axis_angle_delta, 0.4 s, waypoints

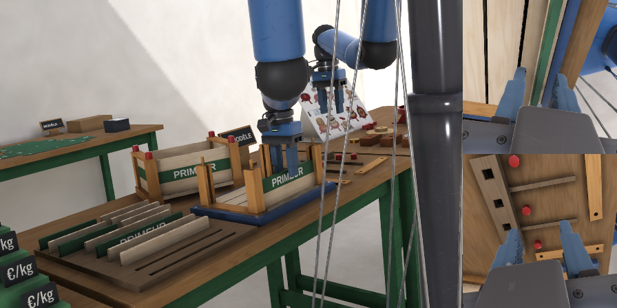R 418 -438 169, 0 0 -100, -100 -2 0, 46. L 311 -49 78, 0 0 -100, -100 -2 0, 34. Base. Camera -489 939 383, 69 -70 -19, -72 -68 -13

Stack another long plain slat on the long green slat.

right position: 0.0 0.1 0.0; rotation: 0.36 -0.26 0.90 0.4
left position: 3.9 4.0 5.2; rotation: -1.00 0.06 -0.01 1.0
base: 0.0 0.0 0.0
